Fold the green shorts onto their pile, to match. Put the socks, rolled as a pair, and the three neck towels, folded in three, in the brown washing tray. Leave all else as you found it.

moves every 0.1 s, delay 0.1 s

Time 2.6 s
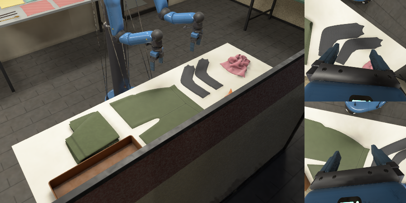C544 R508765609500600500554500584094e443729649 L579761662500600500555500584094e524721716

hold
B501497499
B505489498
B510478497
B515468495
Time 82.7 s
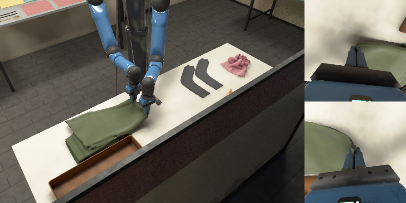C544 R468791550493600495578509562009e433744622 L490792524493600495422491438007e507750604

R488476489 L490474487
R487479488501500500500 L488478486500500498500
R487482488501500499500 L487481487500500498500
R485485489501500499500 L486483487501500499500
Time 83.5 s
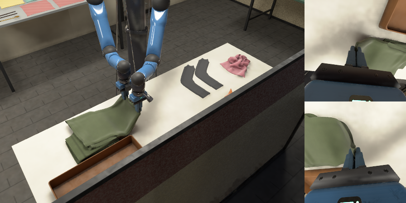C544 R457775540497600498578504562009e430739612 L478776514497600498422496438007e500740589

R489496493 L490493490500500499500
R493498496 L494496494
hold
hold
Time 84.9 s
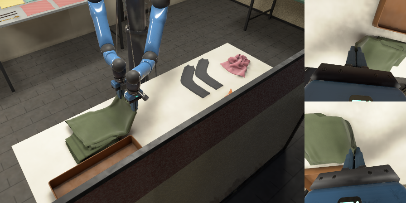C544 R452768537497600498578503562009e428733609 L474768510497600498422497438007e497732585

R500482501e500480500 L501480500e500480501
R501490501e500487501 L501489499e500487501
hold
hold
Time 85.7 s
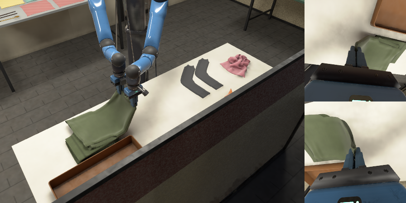C544 R452760536497600498578503562009e428725609 L474761510497600498422497438007e497724585

B503497500
B508493500
B513489500
B518486500
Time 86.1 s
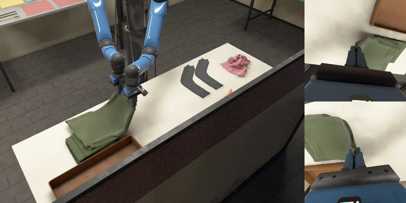C544 R451760535497600498578504562009e426725608 L472760509497600498422497438007e495724584

B522482500
B525479500
B527477500
B529476500
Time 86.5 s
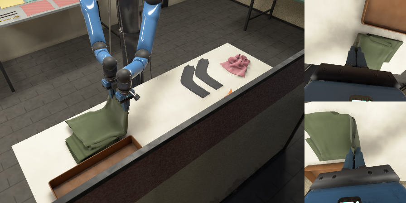C544 R440760526497600498578503562009e417725600 L461761500497600498422497438007e486724576

B531475500
B532474500
B531475500
B530476500
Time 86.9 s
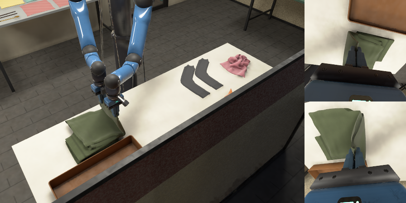C544 R426760516497600498578503562009e404725590 L448760489497600498422497438007e473724565

B528477500
B525478500
B522481500
B519485500
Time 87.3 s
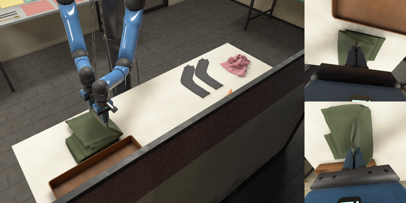C544 R414760506497600499578503562009e391725580 L435761479498600498422497438007e460724555

B514489500
B509492500
B505496500
hold
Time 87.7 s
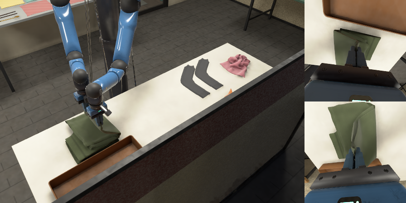C544 R408760501497600499578503562009e384725574 L430761474498600498422497438007e453724550

hold
hold
hold
hold
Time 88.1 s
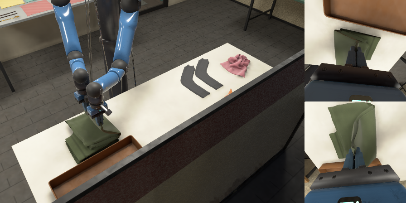C544 R409760501497600498578504562009e384725574 L430760475497600498422497438007e453724549

L499500500500500500500
R500500500
L501499500
hold
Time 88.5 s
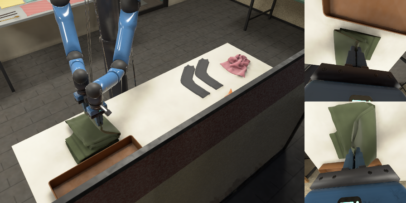C544 R408760501497600499578503562009e384725574 L430761475497600499422497438007e453724550

hold
hold
hold
R496506497 L496506497
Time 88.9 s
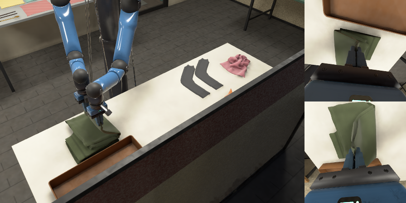C544 R409760501497600498578504562009e384725574 L430760475497600498422497438007e453724549

R492513494500500499500 L492513493500500499500
R488519491 L489519490
R486524489501500499500 L486522488501500499500
R485525488501500499500 L486524488
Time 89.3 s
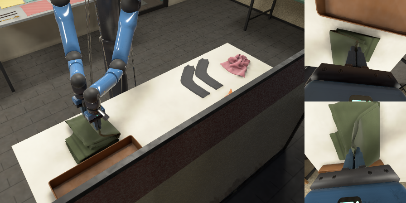C544 R405767498498600499578502562009e382725573 L426767471498600499422498438007e451722548

R485524488500500499500 L486523488500500499500
R488521490500500499500 L488520490
R490516493500500499500 L491514492500500499500
R495508496 L495507496
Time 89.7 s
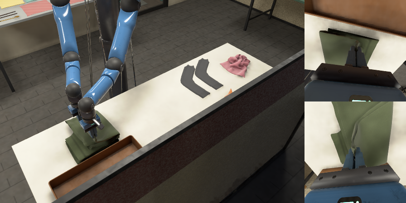C544 R399777493500600500578500563009e380723571 L420777467500600501422500438007e447715542

L499501499499500500500
hold
R500499501
hold
